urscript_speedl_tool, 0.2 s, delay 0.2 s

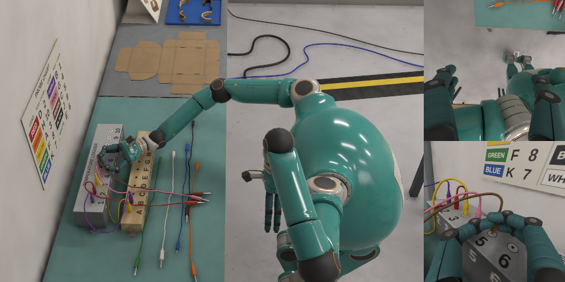R -391 1332 1297, -82 -3 -57, -54 -27 80, 0, tips 0 -8 131, 12 -3 129, -12 11 134. L 162 1098 913, 0 100 0, 4 0 100, 126, tips 0 75 145, 12 -74 147, -12 -74 147. Base. Camera 1449, 0 69 73, 100 0 0

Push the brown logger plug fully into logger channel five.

speedl(in_tool([0.000, 0.000, 0.000, 0.00, 0.00, 0.00]), a=5) # right
rq_move(227) # right
set_thumb([0.000, -0.027, -0.002]) # right
set_index([0.000, 0.064, 0.003]) # right
set_middle([0.000, 0.027, -0.010]) # right
speedl(in_tool([0.000, 0.000, 0.000, 0.00, 0.00, 0.00]), a=5) # left
rq_move(0) # left
set_thumb([0.000, 0.000, 0.000]) # left
set_index([0.000, 0.000, 0.000]) # left
set_middle([0.000, 0.000, 0.000]) # left
set_base([0.000, 0.000, 0.00])
